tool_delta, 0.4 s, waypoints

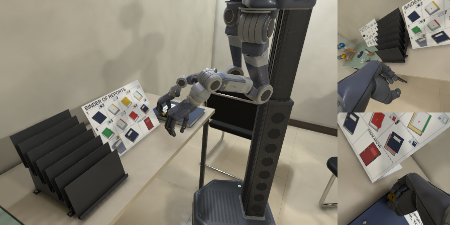R -35 695 1309, 1 100 0, -100 1 6, 16, tips 14 31 124, 21 64 125, 4 62 125, -13 59 122, -28 61 109. L 31 498 794, 0 100 0, 99 0 17, 20, tips 15 -29 124, 21 -64 126, 4 -64 125, -12 -65 122, -28 -67 109. Base. Camera 739, 0 47 88, 100 1 0

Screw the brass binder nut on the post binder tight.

R502503500500500555486t503516496i500493498m500497499r500500500l500501500 L500500500499500500499t500500500i500500500m500500500r500501500l500500500 B500501500
